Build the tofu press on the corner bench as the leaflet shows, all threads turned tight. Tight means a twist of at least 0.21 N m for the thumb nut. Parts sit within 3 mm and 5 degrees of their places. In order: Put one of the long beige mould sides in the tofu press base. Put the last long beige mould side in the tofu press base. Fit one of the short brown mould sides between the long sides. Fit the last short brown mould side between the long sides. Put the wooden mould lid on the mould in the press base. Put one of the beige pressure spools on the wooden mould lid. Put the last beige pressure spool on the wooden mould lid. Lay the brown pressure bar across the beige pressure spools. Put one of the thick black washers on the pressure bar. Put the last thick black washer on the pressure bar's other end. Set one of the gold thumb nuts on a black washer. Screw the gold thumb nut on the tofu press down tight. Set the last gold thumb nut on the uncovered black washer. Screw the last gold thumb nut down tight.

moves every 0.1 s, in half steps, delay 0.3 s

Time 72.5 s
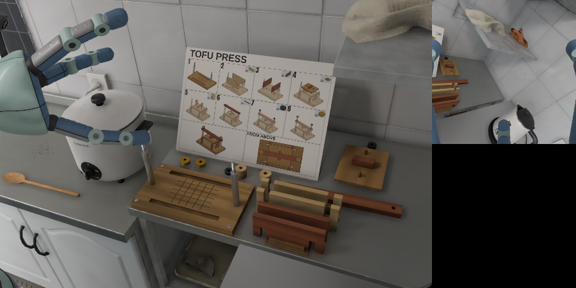C539 R463559357590508543544487411142t500418647i571541647m429541647e340532382

hold
B501499500
B504495501
B507490502
B511486503
B515482504
B518477506
B520474506
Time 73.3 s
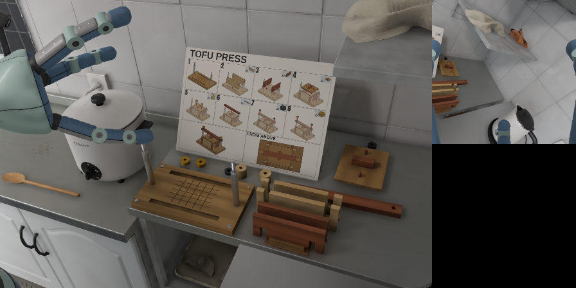C539 R465559357590508543544487411142t500418647i571541647m429541647e343532382

B523471507
B526468507
B527465508
B528464508
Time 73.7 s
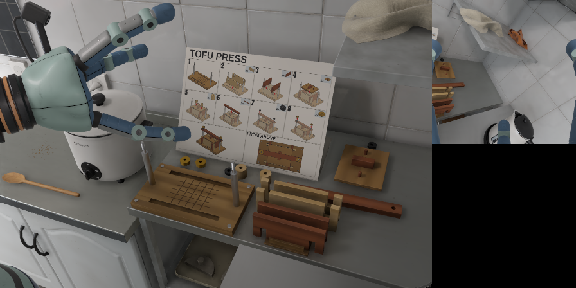C539 R477559357589508544545487412142t500418647i571541647m429541647e354532380

B529463509
B530463509
B529463508
B529463508
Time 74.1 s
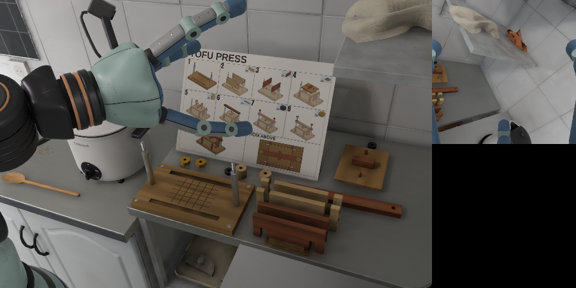C539 R496559357588508546547487413142t500418647i571541647m429541647e372532377

B528465508
B526467508
B524470507
B522473506
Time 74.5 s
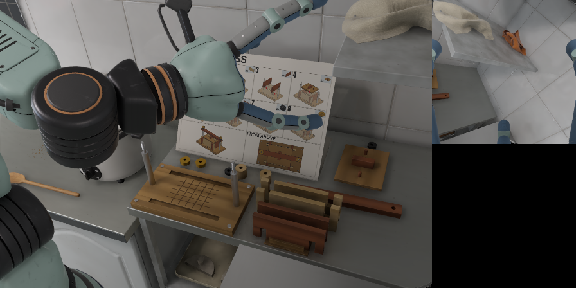C539 R517559358587508549549487414142t500418647i571541647m429541647e392532375

B519476505
B516479505
B512484504
B509489503
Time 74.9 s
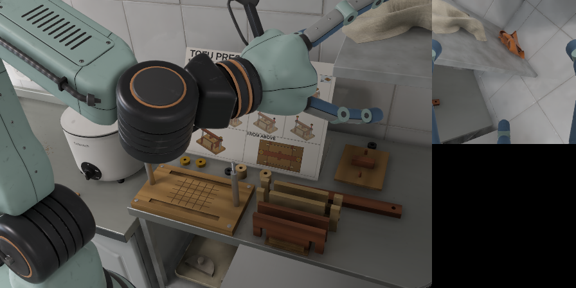C539 R534559359586508551551487415142t500418647i571541647m429541647e409532373

B505494501
hold
hold
hold
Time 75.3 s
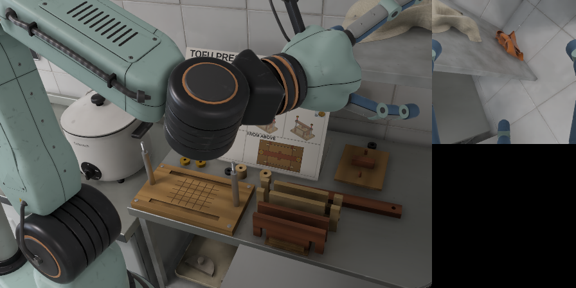C539 R544559360585508552552488416142t500418647i571541647m429541647e418532372

R500506500
R502516500e500516500
R502528500e501532502
R497540497e501546504
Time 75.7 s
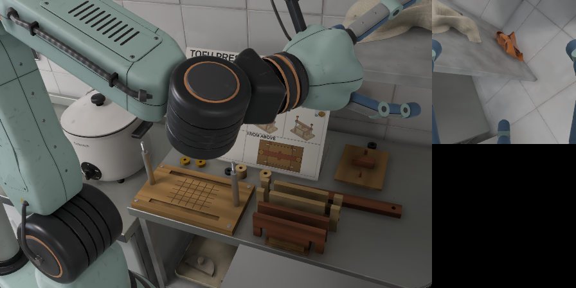C539 R543559360585508552552487416142t500418647i571541647m429541647e419532372

R497544497500500500500e501548504
R500550500e501548502
R501544502e501544502
R502540500e501542502
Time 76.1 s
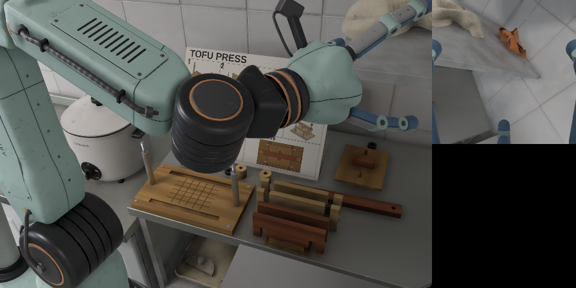C539 R544565360585508552552487416142t500418647i571541647m429541647e419538373

R500540500e501542502
R500540500e501542502
R500540500e501540502
R500538502e501540502
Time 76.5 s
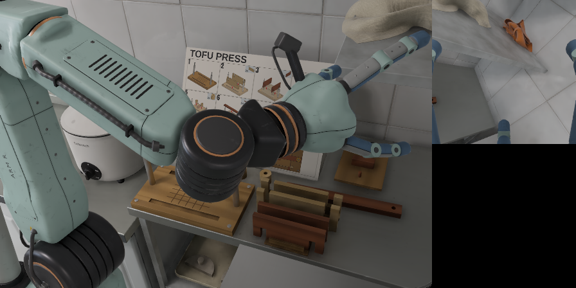C539 R544575360585508552552487416142t500418647i571541647m429541647e419548373

R502538500e501540502
R502542500e503540503
R500542500e503540505
R500540500e503540505
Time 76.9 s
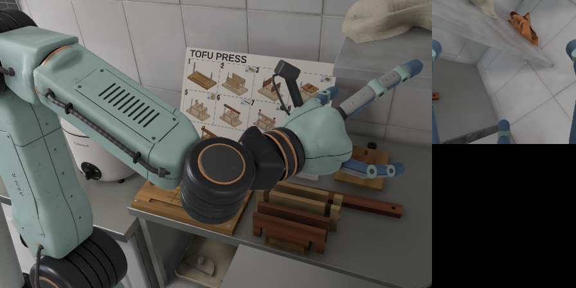C539 R544584360585508552552487416142t500418647i571541647m429541647e420557374

R500540500e505542505
R500540500e506542508
R500538500e506544510
R500530500e505546514
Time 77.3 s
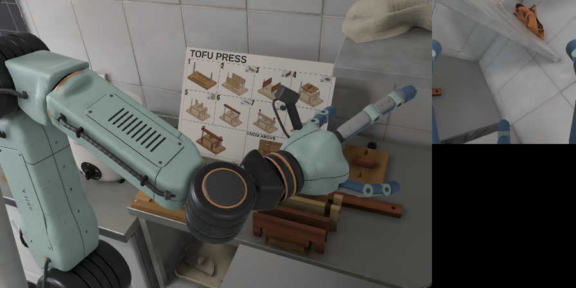C539 R544593360585508552552487416142t500418647i571541647m429541647e420566375

R500516500e503532511
hold
R500500500
hold
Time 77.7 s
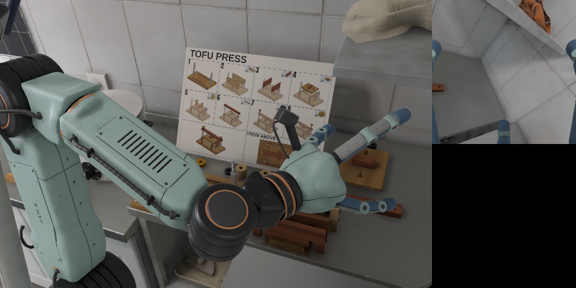C539 R544601360585508552552487416142t500418647i571541647m429541647e421575377

hold
hold
R502500500497500503500t500509500i492495500m508495500
R502500500492498508500t500512500i490494500m510494500
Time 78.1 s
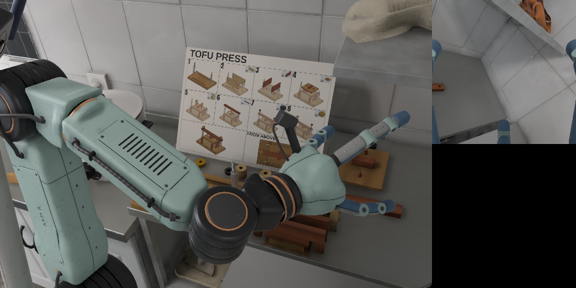C539 R544601360585508552552487416142t500418647i571541647m429541647e421577377

R504502501486498513500t500511500i490495500m510495500
R506502501483498518500t500508499i491495499m509495499
R507502504480496522500t500506500i491495500m509495500
R507502504475496525500t500505500i491494500m509494500
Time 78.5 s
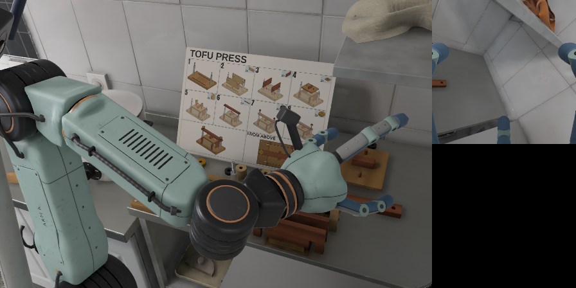C539 R544601360584514552554486417128t500428647i562536647m438536647e421577377

R507504504473496526500t500506500i490494500m510494500
R507504504473494526500t500507500i490494500m510494500
R507506506473494524500t500508500i490495500m510495500
R506508508473492524500t500508500i490494500m510494500
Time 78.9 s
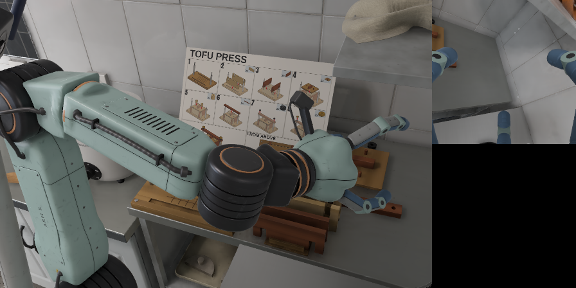C539 R545602361579536550558482421107t500436647i552530647m448530647e422576377

R503510511471492524500t500508500i490494500m510494500
R503512511472490522500t500508500i490494500m510494500
R502514515472488522500t500509500i489494500m511494500
R502516517470488519500t500511500i489494500m511494500
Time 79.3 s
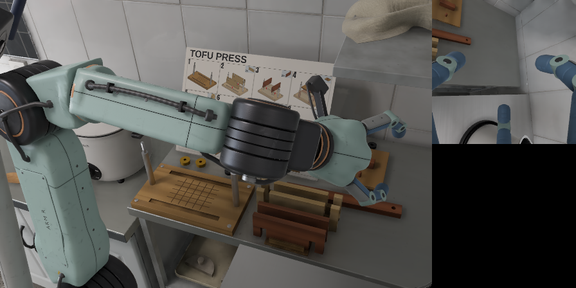C539 R546604362568559544566478428082t500445647i540523647m460523647e426575373

R499520518471486517500t500512500i489494500m511494500
R496522522471484517500t500512500i489494500m511494500
R496526524471482515500t500512500i495497500m505497500
R493530527470480511500t500513500i495497500m505497500
